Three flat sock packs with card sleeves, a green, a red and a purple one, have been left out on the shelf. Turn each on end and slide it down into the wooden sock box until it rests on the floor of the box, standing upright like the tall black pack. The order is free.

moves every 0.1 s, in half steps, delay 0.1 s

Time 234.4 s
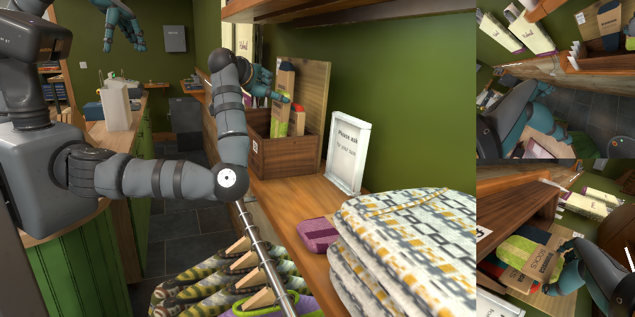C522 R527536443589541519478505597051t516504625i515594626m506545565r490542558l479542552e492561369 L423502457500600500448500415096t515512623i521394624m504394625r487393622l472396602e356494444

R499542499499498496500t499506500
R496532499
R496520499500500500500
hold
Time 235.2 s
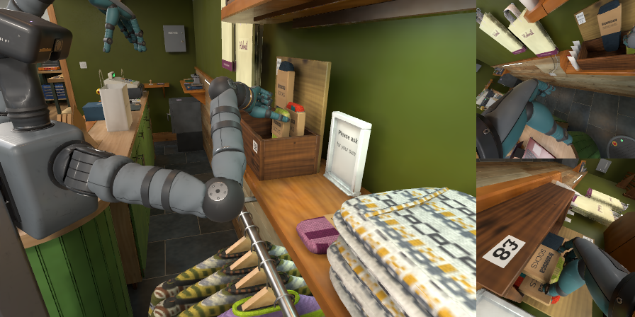C522 R527547443591538519477506597050t515504624i514594626m506545565r490542558l479542552e490563358 L422502457500600500448500415096t515512623i521394624m504394625r487393622l472396602e356494444

hold
R497502497t501498500i501502500
Rt501497500i501502500
R497500500t500494500i500504500m500500501r500500501l500500501
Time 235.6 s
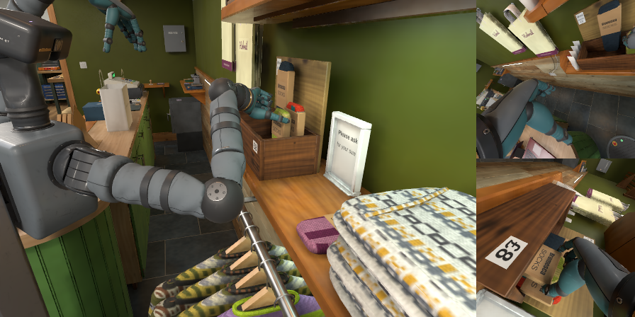C522 R527548443591538519477506597054t515502624i514597625m506545565r490542558l479542552e490563357 L422502457500600500448500415096t515512623i521394624m504394625r487393622l472396602e356494444

Rt500487499i500508498m500499505r500498503l500498504
Rt500488499m500499507r500498504l500499503
Ri501503499r500500502l500500503
Rm500500504r500500502l500500502
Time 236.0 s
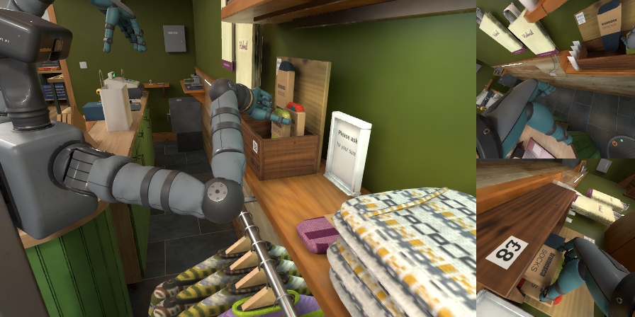C522 R527548443591538519477506597069t515489623i515602625m506543571r490541562l478540556e490563357 L423502457500600500448500415096t515512623i521394624m504394625r487393622l472396602e356494444

Rr500500502
R496498499m500500502r500500502l500500501
Rr500500502l501500501
Rr500500502
hold
Rr500499501l500499501
hold
R496498499
R491496497
